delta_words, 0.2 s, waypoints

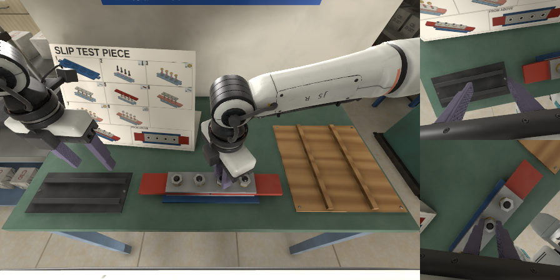R 32 439 210, 0 100 0, 48 0 -88, 26. L -293 396 230, 0 100 0, 100 0 -8, 80. Base. Head 0 53. Camera 1310, 0 80 61, 100 0 0

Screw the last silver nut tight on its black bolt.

R left 1 cw 29 close 26 B500500500
